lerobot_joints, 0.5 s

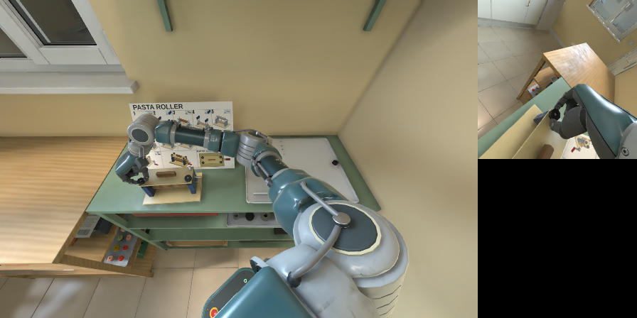R joints 62 26 -61 85 75 -69 -21, 580 30 123, 0 -3 -100, 34 94 -3, 8, tips 14 32 124, 16 66 125, 6 43 70, -10 40 62, -21 40 56. Torso joints 721. Base. Head -39 50. Camera 114 -52 618, 50 -40 -77, -63 -78 0
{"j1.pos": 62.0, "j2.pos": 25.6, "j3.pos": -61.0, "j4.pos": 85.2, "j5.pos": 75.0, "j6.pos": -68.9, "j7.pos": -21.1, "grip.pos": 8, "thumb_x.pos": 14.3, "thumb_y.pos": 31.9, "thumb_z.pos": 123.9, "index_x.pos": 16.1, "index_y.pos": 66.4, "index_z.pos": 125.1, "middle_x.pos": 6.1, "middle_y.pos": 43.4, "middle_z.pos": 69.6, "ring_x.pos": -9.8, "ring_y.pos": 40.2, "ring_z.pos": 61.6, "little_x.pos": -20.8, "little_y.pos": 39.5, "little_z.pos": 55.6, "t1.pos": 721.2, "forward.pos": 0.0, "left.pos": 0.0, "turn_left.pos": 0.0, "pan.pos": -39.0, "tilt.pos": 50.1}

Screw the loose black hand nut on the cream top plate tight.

{"j1.pos": 57.7, "j2.pos": 21.4, "j3.pos": -62.9, "j4.pos": 99.1, "j5.pos": 31.1, "j6.pos": -85.7, "j7.pos": 52.3, "grip.pos": 0, "thumb_x.pos": 17.3, "thumb_y.pos": 44.6, "thumb_z.pos": 119.7, "index_x.pos": 17.4, "index_y.pos": 54.1, "index_z.pos": 122.0, "middle_x.pos": 6.1, "middle_y.pos": 43.4, "middle_z.pos": 64.8, "ring_x.pos": -9.7, "ring_y.pos": 41.3, "ring_z.pos": 57.0, "little_x.pos": -20.8, "little_y.pos": 40.1, "little_z.pos": 52.4, "t1.pos": 721.1, "forward.pos": -0.1, "left.pos": 0.0, "turn_left.pos": 0.0, "pan.pos": -38.9, "tilt.pos": 50.1}
